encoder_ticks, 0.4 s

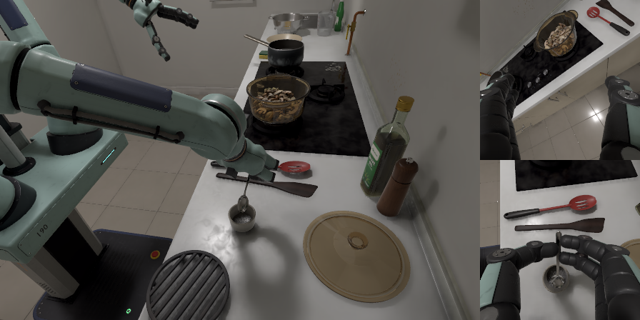R joints -8 47 4 76 -1 57 -2, 715 11 130, 10 56 -82, 98 -21 -2, 0, tips 0 -13 158, 15 9 160, -15 9 160. L joints 11 -34 -27 131 -3 37 -7, 370 503 309, 74 0 -67, -37 -83 -41, 152, tips 0 92 177, 15 -91 178, -15 -91 178. Torso joints 524. Camera 806 -479 581, -18 74 -64, 98 19 -6
1956,2587,2089,2918,2035,2695,2024,0,0,-13,158,15,9,160,-15,9,160,2173,1666,1738,3533,2011,2474,1972,152,0,92,177,15,-91,178,-15,-91,178,524

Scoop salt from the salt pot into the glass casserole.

1978,2583,2115,2936,2067,2675,2006,0,0,-11,157,15,7,158,-15,7,160,2173,1666,1738,3533,2011,2473,1972,152,0,92,177,15,-91,178,-15,-91,178,524
